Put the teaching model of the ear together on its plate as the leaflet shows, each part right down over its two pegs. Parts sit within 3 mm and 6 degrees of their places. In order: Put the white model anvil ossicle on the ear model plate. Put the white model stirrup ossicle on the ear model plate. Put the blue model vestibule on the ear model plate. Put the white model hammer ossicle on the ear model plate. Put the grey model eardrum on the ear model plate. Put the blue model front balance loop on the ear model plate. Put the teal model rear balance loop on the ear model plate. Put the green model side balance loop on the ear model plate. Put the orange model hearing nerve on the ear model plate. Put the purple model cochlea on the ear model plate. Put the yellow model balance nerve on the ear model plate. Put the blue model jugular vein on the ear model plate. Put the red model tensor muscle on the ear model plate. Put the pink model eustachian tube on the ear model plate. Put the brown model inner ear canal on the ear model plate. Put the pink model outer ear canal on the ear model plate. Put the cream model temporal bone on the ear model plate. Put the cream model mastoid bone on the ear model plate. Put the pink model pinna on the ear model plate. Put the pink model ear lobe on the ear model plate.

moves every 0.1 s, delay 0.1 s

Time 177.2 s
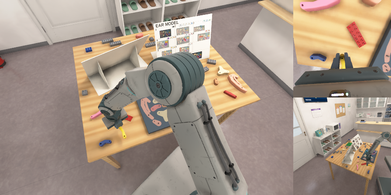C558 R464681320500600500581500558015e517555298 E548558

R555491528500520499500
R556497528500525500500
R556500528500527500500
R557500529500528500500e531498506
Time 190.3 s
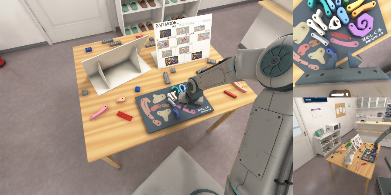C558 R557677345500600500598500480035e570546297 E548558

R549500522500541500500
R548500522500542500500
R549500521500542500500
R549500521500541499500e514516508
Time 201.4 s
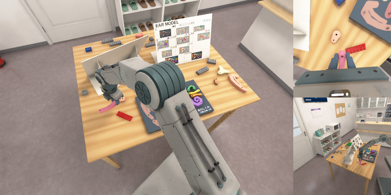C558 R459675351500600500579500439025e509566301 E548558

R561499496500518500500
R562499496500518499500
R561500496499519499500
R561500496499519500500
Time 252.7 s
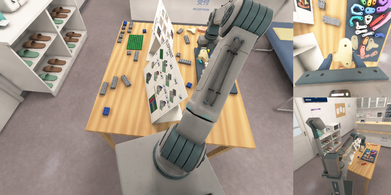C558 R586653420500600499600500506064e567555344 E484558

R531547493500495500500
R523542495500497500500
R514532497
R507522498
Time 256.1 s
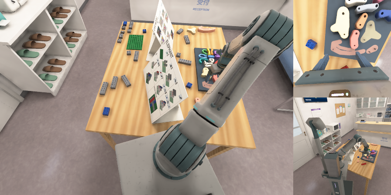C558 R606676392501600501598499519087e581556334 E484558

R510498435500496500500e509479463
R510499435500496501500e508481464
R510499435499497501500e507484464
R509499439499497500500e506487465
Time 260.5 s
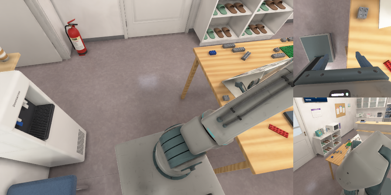C558 R615675336500600500596500527087e588540302 E484558

B452495573
B453496570
B455496566
B457496563
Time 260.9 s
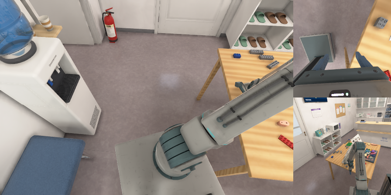C558 R615675336500600500596500527087e588540302 E484558

B460497560
B462497553
B465497549
B468498545
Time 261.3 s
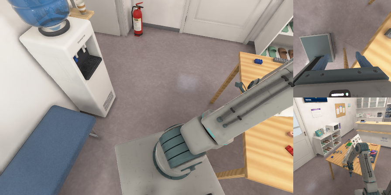C558 R615675336500600500596500527087e588540302 E484558

B471498539
R501500500 B474498534
B477499529
B480499523
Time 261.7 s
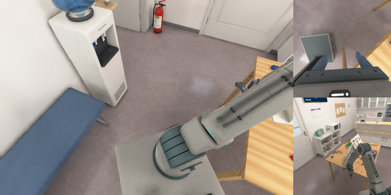C558 R615675336500600500596500527087e588540302 E484558

R500500500 B483499520
B487499517
R500500500 B491499512
B494499507
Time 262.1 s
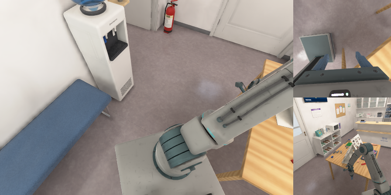C558 R615675336500600500596500527087e588540302 E484558

B497499504
B497499504
R500500500 B493499509
B487499515
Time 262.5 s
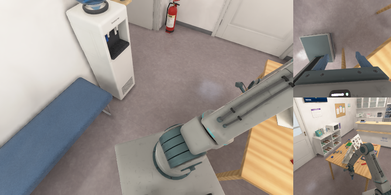C558 R616675336500600500596500527087e588540301 E484558

B480499518
B473499519
B467499522
B462499525
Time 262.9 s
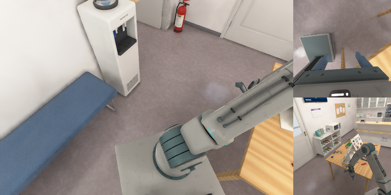C558 R616675336500600500596500527087e588540301 E484558

B457499530
B452499536
R500500500 B447499541
B443499547
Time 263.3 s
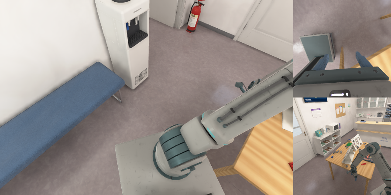C558 R616675336500600500596500527087e588540301 E484558

B440498552
R499500500 B436498557
B433498559
B431497562
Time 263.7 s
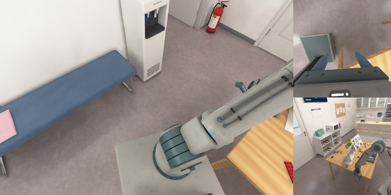C558 R615675336500600500596500527087e588540301 E484558

B430497566
B429496568
B428496568
B427496569
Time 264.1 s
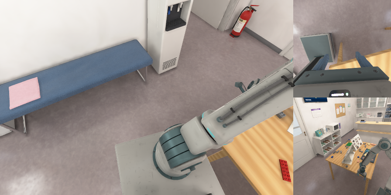C558 R615675336500600500596500527087e588540302 E484558

B427496567
B429496567
B431496566
R500500501 B433496563
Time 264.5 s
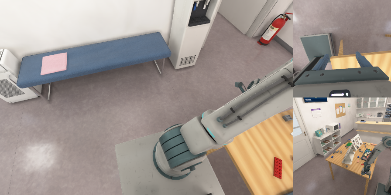C558 R615675336500600500596500527087e588540302 E484558

B435496561
B438496557
B442497553
R501500500 B446497549
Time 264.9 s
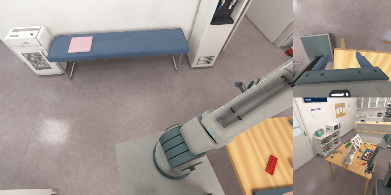C558 R615675336500600500596500527087e588540302 E484558

B450497546
B455498541
B461498534
B467498529
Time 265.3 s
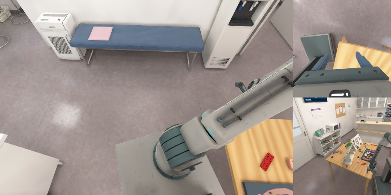C558 R615675336500600500596500527087e588540302 E484558

B472499525
R500500500 B478499517
B484499511
R500500500 B491499507
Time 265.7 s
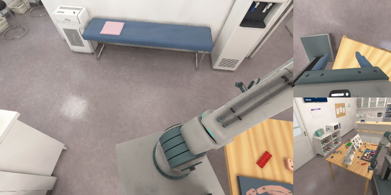C558 R615675336500600500596500527087e588540302 E484558

B496499502
B495499495
B487500485
B477500471
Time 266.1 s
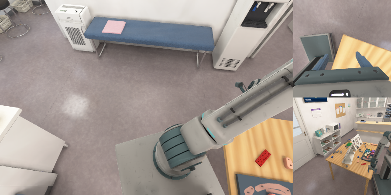C558 R615675336500600500596500527087e588540301 E484558

B468501456
R501500498 B460502442
B453503432
B447504426
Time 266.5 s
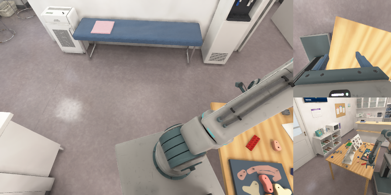C558 R616675336500600500596500527087e588540301 E484558

R500499499 B442505421
B439506417
B438506416
R500500500 B437506418
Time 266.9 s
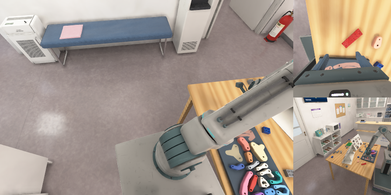C558 R616675336500600500596500527087e588540301 E484558

B438506421
B440506424
B444506430
B449505439
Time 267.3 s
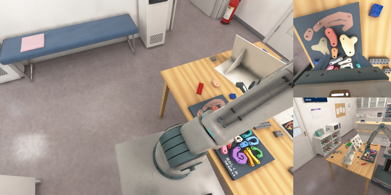C558 R616675336500600500596500527087e588541301 E484558

B456504449
R499500501 B463503458
B471503467
R499500501 B479502478
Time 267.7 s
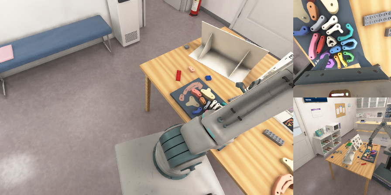C558 R616675336500600500596500527087e588541301 E484558

B489502490
R499500502
hold
hold
